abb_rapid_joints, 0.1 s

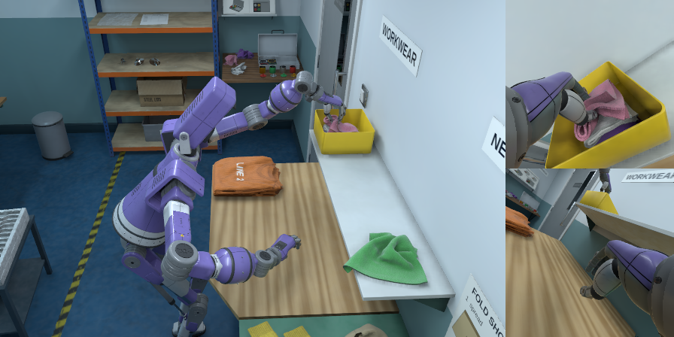R joints 71 89 -68 112 -6 24 77, 466 -260 953, 37 44 -82, 52 63 57, 33, tips 15 23 124, 21 71 125, 4 71 125, -13 72 122. L joints 125 18 -42 59 41 -92 23, 696 162 1272, 21 0 -98, -98 0 -21, 3, tips 16 -37 124, 21 -56 126, 8 -56 126, -13 -78 121. Torso joints 416. Base. Camera 265 -1465 2141, 4 83 -56, 100 -5 1
T_ROB_R: MoveAbsJ [71.3,89.3,-67.7,111.9,-5.9,24.5,77.1], vmax, fine, tool0;
T_ROB_R: g_MoveTo 33.3;
T_ROB_R: Set_thumb [15.1,22.5,124.4];
T_ROB_R: Set_index [20.8,70.6,125.2];
T_ROB_R: Set_middle [4.0,71.0,124.9];
T_ROB_R: Set_ring [-12.6,71.5,121.7];
T_ROB_L: MoveAbsJ [125.1,17.9,-41.8,58.8,40.7,-92.2,22.5], vmax, fine, tool0;
T_ROB_L: g_MoveTo 3.4;
T_ROB_L: Set_thumb [16.1,-37.5,123.7];
T_ROB_L: Set_index [20.6,-56.0,125.7];
T_ROB_L: Set_middle [8.0,-55.7,126.0];
T_ROB_L: Set_ring [-12.7,-78.3,121.5];
Set_torso [416.3];
Set_base [0.0,0.0,0.0];

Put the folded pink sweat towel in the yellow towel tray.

T_ROB_R: g_MoveTo 33.7;
T_ROB_R: Set_thumb [15.1,22.4,124.5];
T_ROB_R: Set_index [20.7,70.5,125.2];
T_ROB_R: Set_middle [4.6,71.5,125.5];
T_ROB_R: Set_ring [-12.1,71.8,121.6];
T_ROB_L: MoveAbsJ [125.1,17.9,-41.8,58.7,40.7,-92.2,22.5], vmax, fine, tool0;
T_ROB_L: g_MoveTo 0.5;
T_ROB_L: Set_thumb [17.1,-53.5,117.7];
T_ROB_L: Set_index [20.6,-48.0,121.7];
T_ROB_L: Set_middle [5.0,-53.7,124.0];
T_ROB_L: Set_ring [-12.7,-63.3,122.5];
